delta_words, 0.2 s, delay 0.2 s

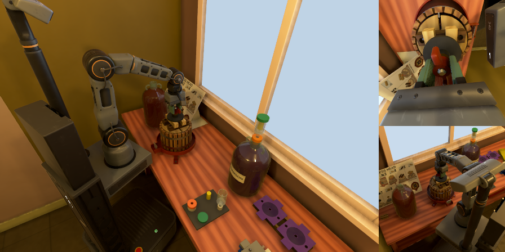R -66 582 898, 0 100 1, -80 0 -59, 34. Base. Camera 874, 1 61 79, 100 -2 0

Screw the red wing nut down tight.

R right 0 tipnear 1 cw 21 close 34 B500500500
